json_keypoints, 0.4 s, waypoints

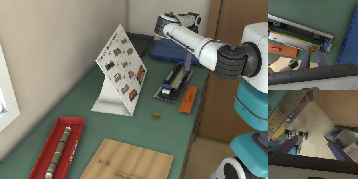R 290 -331 321, 0 0 -100, 0 -100 0, 128. L 542 120 69, -1 0 -100, 96 -26 -1, 22. Base. Camera -620 752 782, 80 -24 -55, -28 -96 1
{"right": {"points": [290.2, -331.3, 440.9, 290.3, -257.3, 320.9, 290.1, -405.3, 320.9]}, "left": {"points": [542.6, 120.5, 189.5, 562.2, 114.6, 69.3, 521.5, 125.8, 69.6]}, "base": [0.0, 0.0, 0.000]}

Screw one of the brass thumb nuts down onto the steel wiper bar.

{"left": {"points": [542.6, 120.4, 186.0, 551.5, 116.4, 65.9, 532.5, 123.6, 66.0]}, "base": [-0.1, -0.1, 0.000]}
